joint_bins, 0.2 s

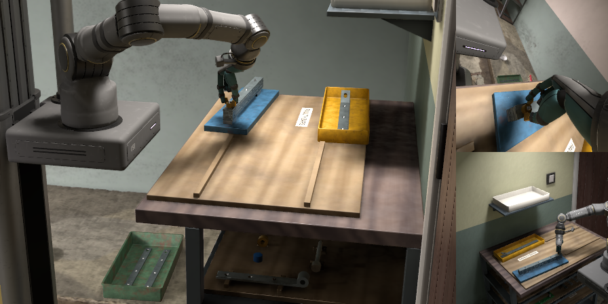R joints 48 64 84 111 151 -65 101, 351 169 85, -1 -1 -100, -58 82 0, 5, tips -4 27 101, 17 54 105, 6 36 61. Torso joints 541. Base. Camera 714 -1591 622, -19 92 -35, 98 20 0

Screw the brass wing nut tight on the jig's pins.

128 126 128 128 130 129 127 35 128 128 128 128 128 128 128 128 128 128 128 128 128
